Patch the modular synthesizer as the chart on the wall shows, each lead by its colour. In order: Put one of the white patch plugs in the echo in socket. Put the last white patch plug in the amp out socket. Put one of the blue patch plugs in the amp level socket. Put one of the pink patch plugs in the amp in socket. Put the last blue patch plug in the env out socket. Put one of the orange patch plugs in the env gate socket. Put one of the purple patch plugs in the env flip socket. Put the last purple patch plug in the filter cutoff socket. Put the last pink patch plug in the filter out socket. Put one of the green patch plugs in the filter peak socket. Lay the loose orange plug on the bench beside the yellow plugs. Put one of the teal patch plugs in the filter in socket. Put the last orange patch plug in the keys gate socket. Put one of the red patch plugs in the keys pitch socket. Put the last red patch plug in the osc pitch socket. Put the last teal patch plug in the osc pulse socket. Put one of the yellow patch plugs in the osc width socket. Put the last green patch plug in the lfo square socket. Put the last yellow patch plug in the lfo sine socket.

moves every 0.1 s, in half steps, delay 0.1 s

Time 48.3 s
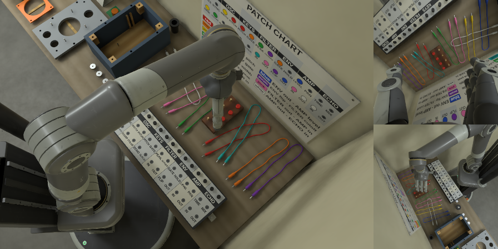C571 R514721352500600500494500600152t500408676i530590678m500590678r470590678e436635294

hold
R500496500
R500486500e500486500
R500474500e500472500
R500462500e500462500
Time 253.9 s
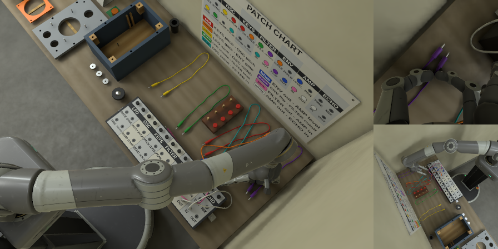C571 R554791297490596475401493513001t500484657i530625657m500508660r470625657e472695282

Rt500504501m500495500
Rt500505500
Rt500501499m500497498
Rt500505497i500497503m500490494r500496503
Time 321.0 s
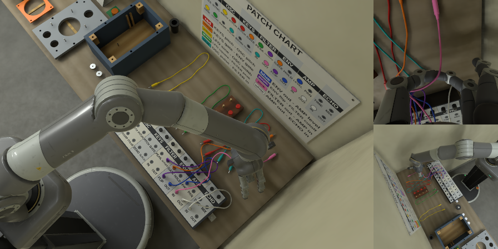C571 R541779308504600492536491407000t500490658i530594676m500506661r470595676e455658321

hold
hold
Rt500518488i500501500m500472478
Rt500508492i500509496m500483486r500509496
Rt500492498i500520489m500506496r500517491
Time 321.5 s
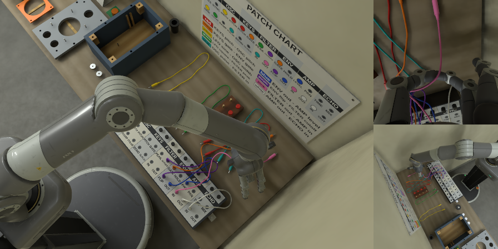C571 R541779308503600491536491407000t500490658i530595676m500506661r470595676e455658321

Rt500481500i500517490m500520499r500522487
Rt500482501i500516489m500521501r500516489
Ri500514489r500513490
Rr500505496
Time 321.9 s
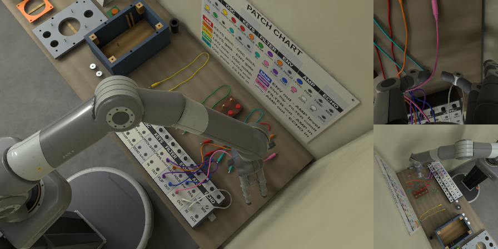C571 R541779308503600491536491407026t500474657i530617663m500524660r470618663e455658321

Rt500497501r500508493
Rr500504496
Rr500502498
hold
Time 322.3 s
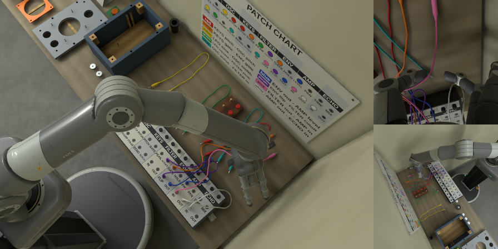C571 R541779308503600491536491407035t500470658i530624657m500528660r470624657e455658321

hold
hold
Rt500501499
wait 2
R498496501
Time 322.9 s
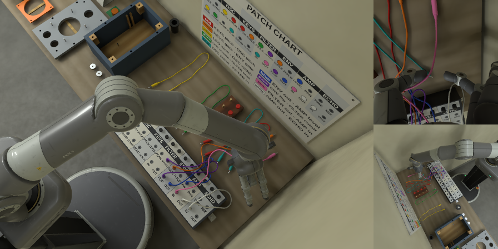C571 R541779308503600492536491407034t500470658i530625657m500528660r470625657e455658321

R495484504
R495468509
R492456512
R488450513e478472515
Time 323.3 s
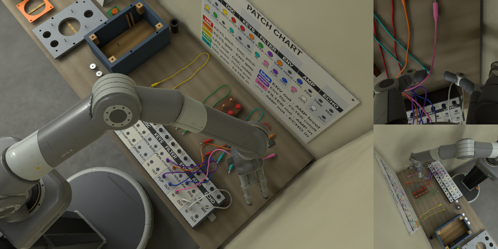C571 R541777309503600492536491407034t500470658i530625657m500528660r470625657e454656322

R488448513e475470514
R490450513
R490458508
R494470507
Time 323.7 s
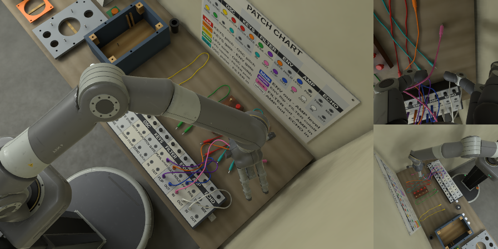C571 R538765312504600492536491407034t500470658i530625657m500528660r470625657e449649324

R498486505
hold
hold
hold
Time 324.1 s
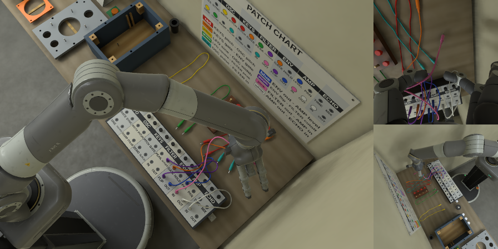C571 R537761313503600491536491407034t500470658i530625657m500528660r470625657e447646324

hold
R499510498t500494500m500506500
R498522494t500490506m500515511
R497530493t500485515m500516517
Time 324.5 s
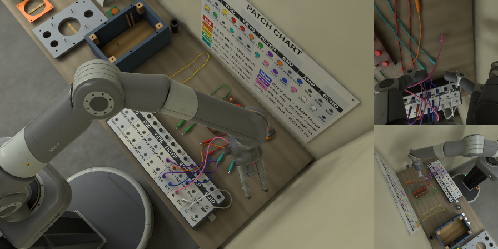C571 R537761313503600492536491407035t500470658i530625657m500528660r470625657e448647324

R499534492t500488515
R499536492m500504506
R499536492t500497504
R496534495t500498501
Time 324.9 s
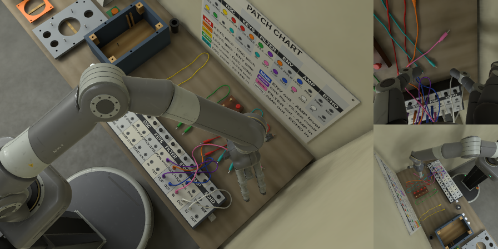C571 R537769311503600491536491407068t500454673i530625657m500545676r470625657e450650324

R493530499t500501499
R494516500t500500499
R493506505
R492500507
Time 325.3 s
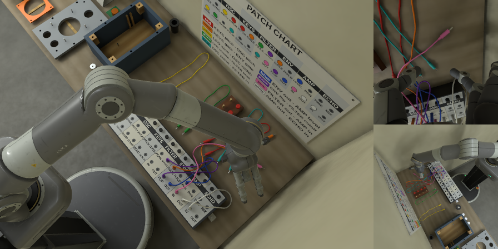C571 R536775310503600491536491407070t500453675i530625657m500546677r470625657e451653324

R493498509
R495496509
R493494509
R493478509
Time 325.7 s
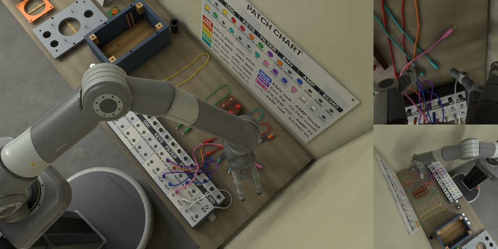C571 R534775312503600492536491407070t500452675i530625657m500546677r470625657e450652326

R494460511
R496450512
R496450512
R497460508
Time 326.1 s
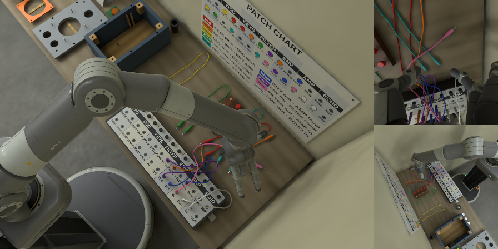C571 R533769314504600492536491407070t500452675i530625657m500546677r470625657e446647326

R498472505
R499486503
hold
hold
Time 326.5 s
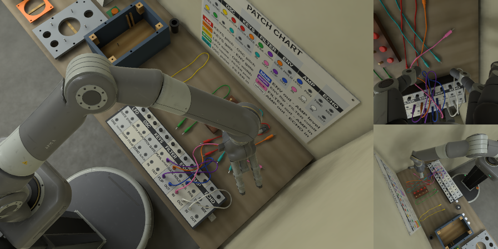C571 R532761316504600491536491407070t500452675i530625657m500546677r470625657e444644327

hold
R504504500496484500500t500504495m500496494
R511508500492466501500t500509489m500488483
R515512500490452502500t500512484m500489485
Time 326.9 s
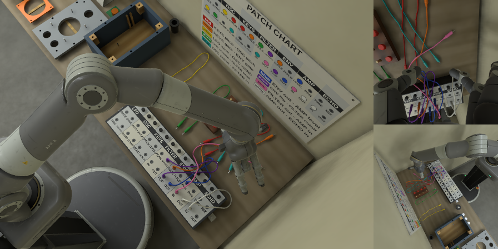C571 R533761316504599490544489411064t500455672i530625657m500542673r470625657e444644327

R517514500487446501500t500510488m500490491
R515514500487444501500t500507493m500490498
R515512500487444501500m500488499
R516512498487444501500t500502500m500493500
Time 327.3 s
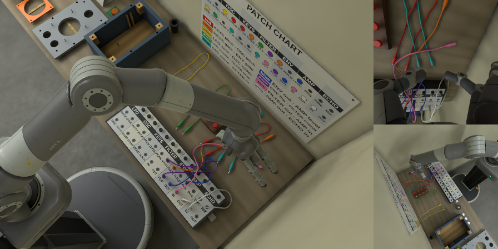C571 R537764316509598483576483438036t500468657i530625657m500527661r470625657e446646326

R516514498487444501500t500504501m500495499
R515514500487444501500t500507501m500496500
R515514500487444501500
R517512500489444500500
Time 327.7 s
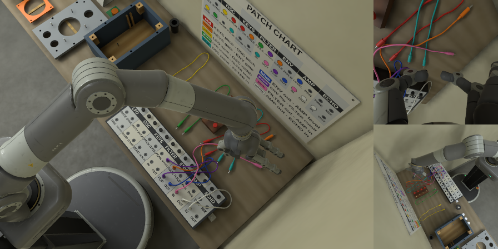C571 R541767316516596479596479479024t500473658i530625657m500520660r470625657e447647326

R516512498489444500500t500504500
R514512499487444501500
R513514499487444501500t500504500
R514512499487444501500t500500499i500499500m500497499
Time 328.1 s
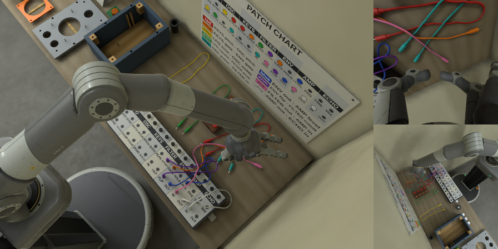C571 R545770316525595479595480524019t500477658i530625657m500519660r470625657e448646323

R516512498487444501500t500503498i500495504m500493497r500495504
R514512497489444500500t500501499i500501500m500498499r500499500
R514514499489444500500t500501501m500503501r500501499
R516512498487446501500t500501501
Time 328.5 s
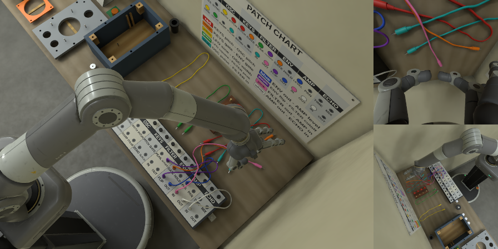C571 R548773315533593483575485564013t500479657i530623658m500515658r470622659e450645319

R516514498489448500500
R521516498492460501500
R525518497496476500500
R516514498498488501500
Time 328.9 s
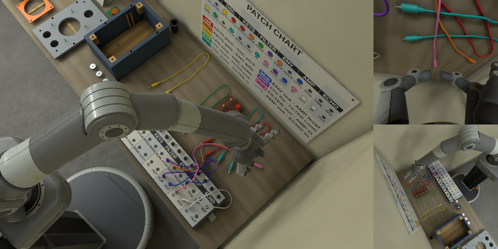C571 R553776315538592488549492587016t500479658i530625657m500518660r470625657e454646312

hold
hold
hold
R506516498
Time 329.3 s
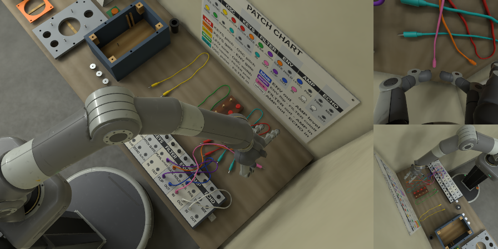C571 R554778315538592489546492589016t500479658i530625657m500518660r470625657e456648310

R511534496501498497500
R514544492
R514542492
R509534494
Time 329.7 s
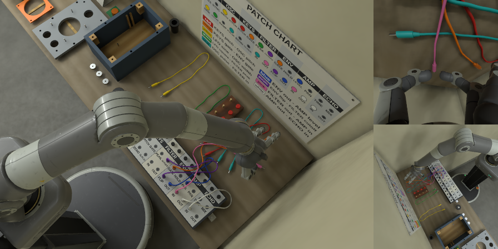C571 R557785313538592489545492589016t500479658i530625657m500519660r470625657e458653310

R504524499
R500516500
R500510500
R500506500
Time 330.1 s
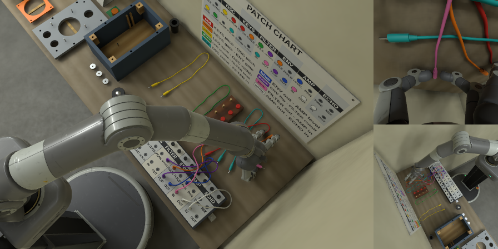C571 R557790313539592489545491589016t500479658i530625657m500519660r470625657e460658310

hold
hold
Rt500505501m500495500
hold
Rm500495500
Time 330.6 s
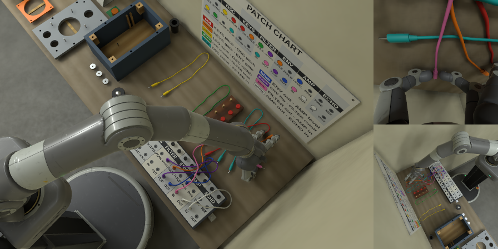C571 R557790313539592489545492589014t500481657i530625657m500518660r470625657e460658310

Rt500503500m500495500
Rt500503500m500495500
Rt500500501m500499500
Rt500502499i500498502m500494497r500498502
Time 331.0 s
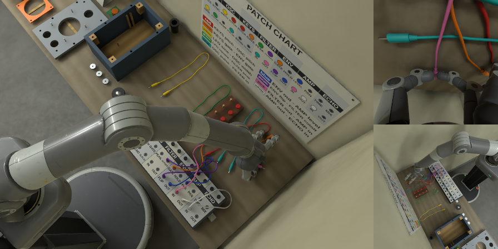C571 R557790313539592489545491589004t500485658i530625657m500512661r470625657e460658310

Ri500494505m500495497r500495505
R501502502i500493506m500494497r500493506
R500498500t500503499r500495504
R499492498t500504498i500493506m500493496r500497502
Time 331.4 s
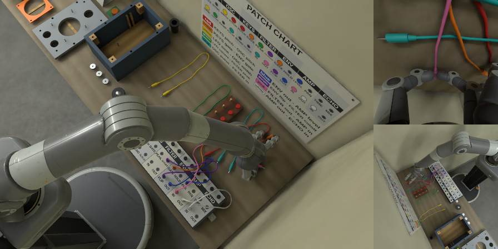C571 R558790313539592490545491589004t500485658i530622660m500511660r470619662e460658310

R499486498i500493505m500492496r500496503
R500480500t500505497m500491495r500494504
R500476500t500506497i500495504r500492505
R500472500i500492505r500492505
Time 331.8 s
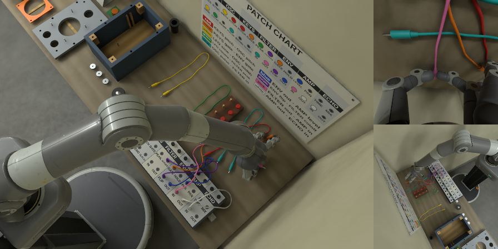C571 R558787313539592489545491589004t500485658i530614665m500511660r470613666e460656309

R498472501i500492505r500492505
R498480501i500492505r500492505
R501490502i500492505r500492505
Ri500492504r500491504
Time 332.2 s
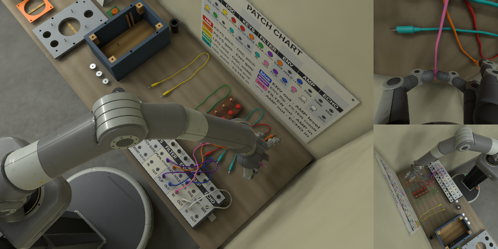C571 R557782313539592489545491589003t500485658i530605671m500511660r470604672e458652309

hold
Ri500497501r500495502
R491484499t500508496i500497501m500487493r500499501
R471458498504504499500t500508495m500486492
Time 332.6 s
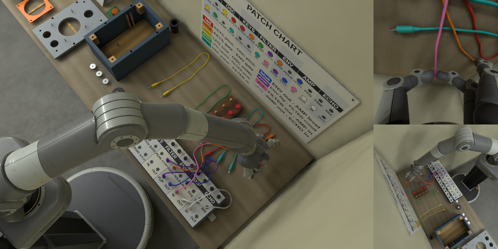C571 R557782313539592489545491589003t500485658i530598675m500511660r470595676e458652309

R462446498514518497500t500509495i500498501r500499500
R466454496525534492500t500510494m500484490
R475464497533542491500t500512493m500482489
R476466499535544490500m500481488r500501500
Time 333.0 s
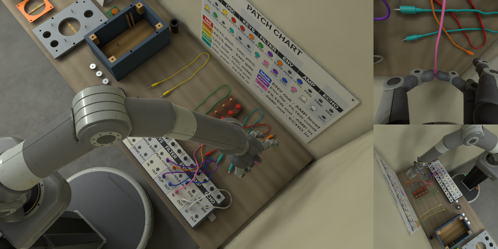C571 R550771313542591495559477577003t500485658i530595676m500511660r470594676e452641307

R473464498535546490500i500502499m500480487r500503499
R473464498535546490500t500513492i500503498r500504499
R473466498534546489500i500505498m500479487r500504498
R473466498532546489500t500514491i500504498m500478486r500504498
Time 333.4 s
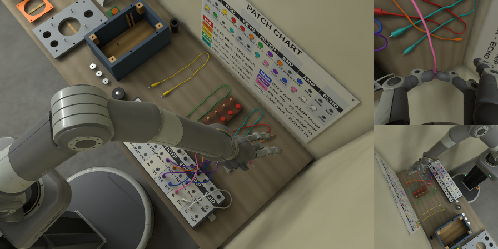C571 R545763312549587503578455543003t500485658i530597675m500511660r470598675e446631303

R471464498533546491500
R470462499535546490500t500515490m500477484
R470462499534546489500
R470462499532544489500
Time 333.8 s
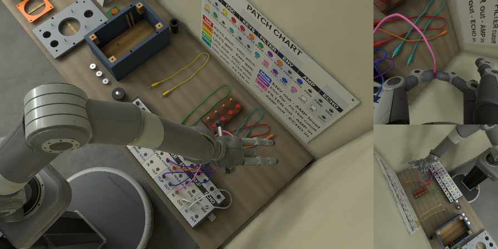C571 R538755312558581506582442499003t500485659i530601673m500511660r470601673e439622300

R467462503532544489500t500516489i500499501m500475483r500499501
R466462501533546487500
R463462500533546487500t500517489i500498501m500474482r500498501
R459466499533544487500
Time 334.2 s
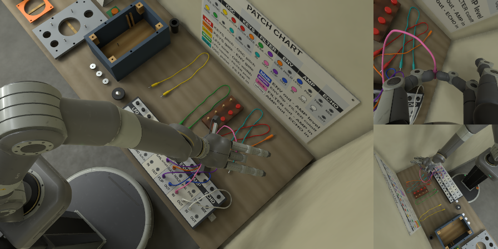C571 R531746312567574504568441456003t500485659i530600674m500511660r470600674e431614297

R452470500532544487500t500518488i500498501m500473481r500497501
R448478499532546487500
R442486501532546487500t500519487i500498501m500472479r500498501
R438494501532546487500
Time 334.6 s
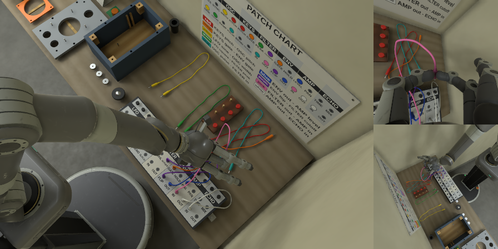C571 R520740312575566497540451423003t500485659i530598675m500511661r470597675e423609296

R435502500531546486500i500497501r500498501
R433510499528548484500
R427516501527548483500e504510533
R423522501527548481500e510518546
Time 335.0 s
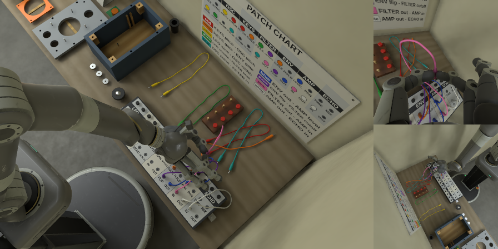C571 R505740311579560484504470405003t500485659i530595676m500511661r470596676e419608300

R418526498523548476500e513530570
R410528501518546469500e516546593
R404530502513540467500e510560612
R402532498506532465500e506574623
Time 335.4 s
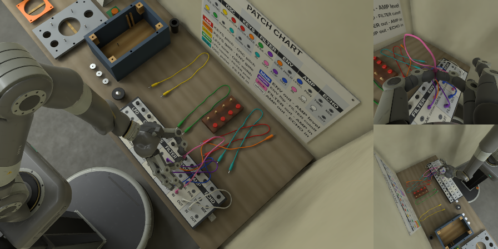C571 R486745310581548466466490406003t500485659i530595676m500511661r470595676e421614314

R408534496501522470500e497584622
R419544496500512483500e489576601
R435552494e492568577
R466558490e506568558
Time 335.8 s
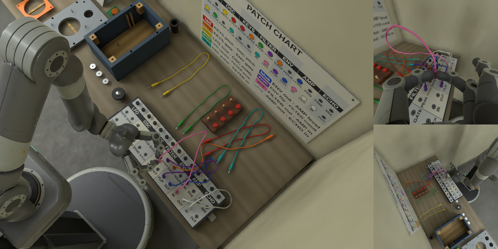C571 R467753309583535456453500412003t500485659i530595676m500511661r470595676e420629338

R492560490e517566543
R503552492e519556527
R502536495e515538516
R501516497r500499500
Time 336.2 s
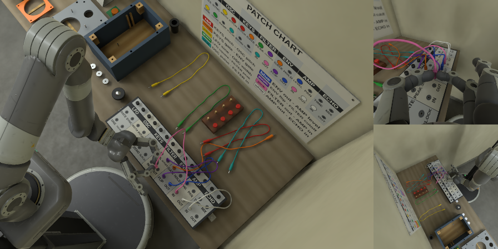C571 R464765307582534455452499412003t500485659i530595676m500511661r470595676e422643348

Rt500515489i500497501m500477484r500497501
Rt500512491i500494503m500481488r500494503
R500500500t500509494i500496502m500486492r500496502
Ri500499500r500499500
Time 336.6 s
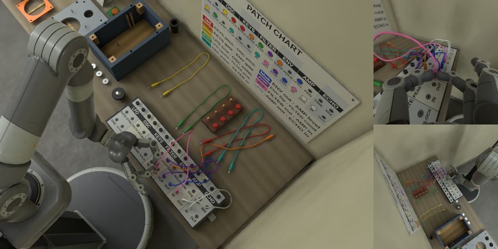C571 R464766307582535455452499412003t500485659i530591678m500511661r470591678e424645349

Ri500502499r500502499
hold
Ri500503499r500503499
hold
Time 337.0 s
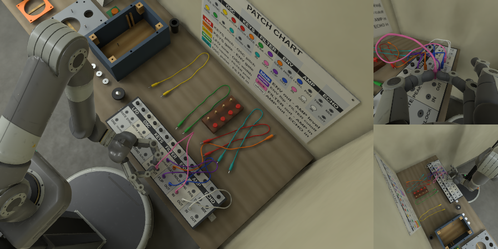C571 R464766307582535455452499412003t500485659i530592677m500511661r470592677e424645349

hold
hold
hold
hold
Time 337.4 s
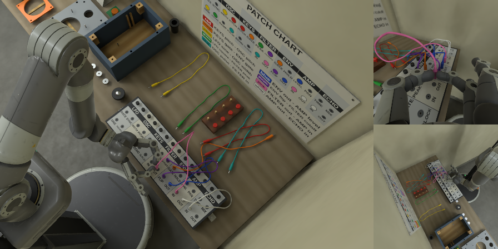C571 R464766307582535455452499412003t500485659i530593677m500511661r470594677e424645349

hold
hold
hold
hold
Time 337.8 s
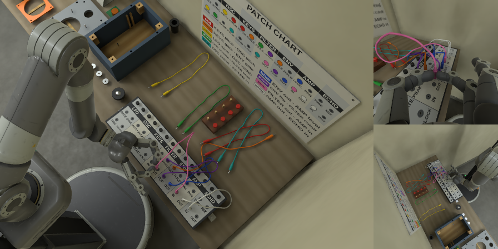C571 R464766307582535455452499412003t500485659i530593677m500511661r470594677e424645349

R497510503498500490500
R495520504497502482500
R496518506497502486500t500510493i500501500m500484490
R498512501t500509494m500486491
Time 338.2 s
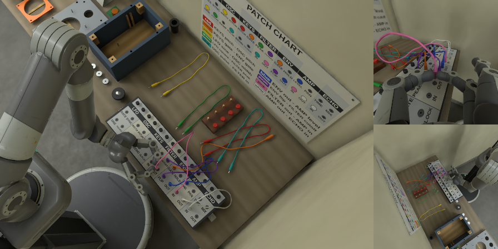C571 R464769308584527454452502412003t500485659i530594677m500511661r470594677e421652354

R500510496
R503514497
R503514501
R504510499
